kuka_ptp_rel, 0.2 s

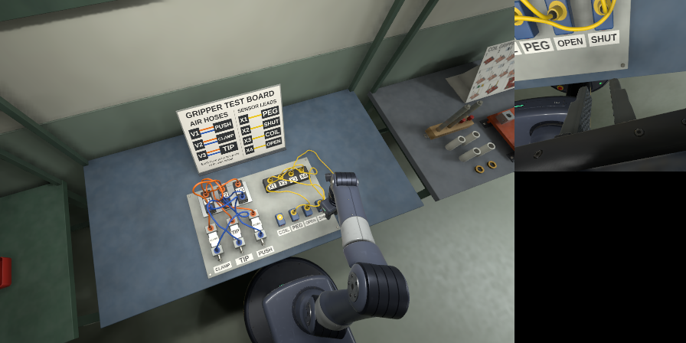R joints 26 19 96 -7 76 -34, 354 -174 141, -22 -3 -98, 19 -98 -1, 25. Torso joints 438. Base. Camera 248 199 1086, 35 -16 -92, -34 -94 3

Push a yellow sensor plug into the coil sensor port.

PTP_REL {A1 -1.63, A2 12.58, A3 -13.20, A4 -8.43, A5 8.81, A6 -4.13}
